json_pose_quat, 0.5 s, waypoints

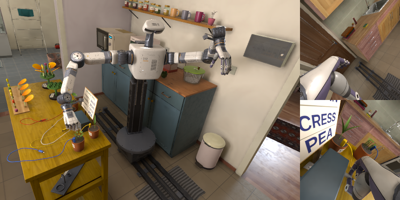R 455 -606 30, -1 2 -100, 95 30 0, 1, tips 17 34 106, 19 55 109, 6 44 65, -10 42 57, -22 42 52. L 639 248 533, 0 0 -100, -100 0 0, 96, tips 15 12 123, 21 -106 124, 4 -106 125, -13 -107 122, -28 -104 102. Base. Camera 1472 -527 857, -80 34 -49, 33 94 12
{"right": {"position": [0.455, -0.606, 0.030], "rotation": [0.010, -0.592, -0.806, -0.006], "gripper": 0.001, "thumb": [0.017, 0.034, 0.106], "index": [0.019, 0.055, 0.109], "middle": [0.006, 0.044, 0.065], "ring": [-0.010, 0.042, 0.057], "little": [-0.022, 0.042, 0.052]}, "left": {"position": [0.639, 0.248, 0.533], "rotation": [0.000, 0.707, -0.707, 0.000], "gripper": 0.096, "thumb": [0.015, 0.012, 0.123], "index": [0.021, -0.106, 0.124], "middle": [0.004, -0.106, 0.125], "ring": [-0.013, -0.107, 0.122], "little": [-0.028, -0.104, 0.102]}, "base": [0.000, 0.000, 0.000]}

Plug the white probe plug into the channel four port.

{"right": {"position": [0.454, -0.603, 0.030], "rotation": [0.012, -0.590, -0.808, -0.008], "gripper": 0.000, "thumb": [0.017, 0.039, 0.104], "index": [0.020, 0.045, 0.103], "middle": [0.006, 0.044, 0.064], "ring": [-0.011, 0.042, 0.057], "little": [-0.021, 0.041, 0.052]}, "left": {"position": [0.639, 0.248, 0.534]}}
